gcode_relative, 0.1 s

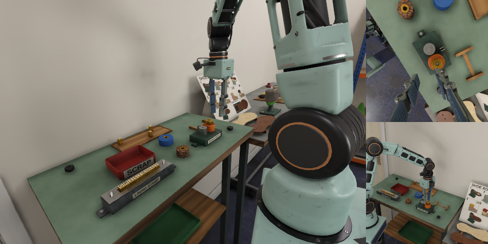R 289 -330 125, 0 1 -100, 88 -47 -1, 38. Base. Camera 92 330 343, 44 -82 -36, -89 -45 -5

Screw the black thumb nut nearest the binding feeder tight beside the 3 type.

G91 G1 X-6.0 Y-21.7 Z-9.3 A0.0 B0.0 C-0.8 S38.3
